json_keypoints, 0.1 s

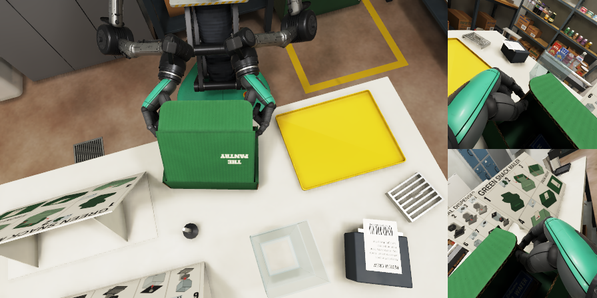R 620 -83 1009, 86 35 -37, 37 -93 0, 0, tips 16 45 122, 16 62 124, 6 45 63, -10 43 56, -22 42 51. L 617 119 1004, 81 -39 -43, -43 -90 0, 0, tips 15 -49 122, 16 -66 125, 6 -45 63, -10 -43 56, -22 -41 51. Base. Camera 886 104 1635, -33 -7 -94, 1 100 -8
{"right": {"points": [517.0, -124.5, 1053.6, 616.7, -73.8, 1009.1, 624.1, -92.4, 1009.1], "thumb": [15.5, 45.2, 122.2], "index": [16.2, 61.8, 124.2], "middle": [6.1, 45.1, 62.6], "ring": [-10.0, 43.2, 55.9], "little": [-21.9, 42.0, 50.9]}, "left": {"points": [519.7, 165.9, 1055.2, 613.1, 110.1, 1003.6, 621.7, 128.2, 1003.5], "thumb": [14.8, -49.1, 122.1], "index": [15.5, -66.0, 125.0], "middle": [6.5, -45.3, 62.9], "ring": [-10.0, -43.2, 56.1], "little": [-21.8, -41.5, 50.9]}, "base": [0.0, 0.0, 0.000]}

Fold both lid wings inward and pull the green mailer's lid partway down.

{"right": {"points": [512.4, -133.0, 1039.2, 610.1, -76.9, 996.7, 618.5, -95.0, 996.7], "thumb": [16.1, 50.1, 120.5], "index": [16.9, 55.4, 122.8], "middle": [6.0, 45.2, 62.7], "ring": [-10.2, 43.4, 55.7], "little": [-21.6, 41.9, 50.9]}, "left": {"points": [516.5, 175.6, 1041.5, 607.4, 114.9, 990.9, 617.0, 132.8, 990.8], "thumb": [15.2, -55.8, 119.3], "index": [16.5, -57.6, 122.6], "middle": [6.5, -44.6, 62.5], "ring": [-10.1, -43.1, 55.8], "little": [-21.1, -40.6, 51.6]}}
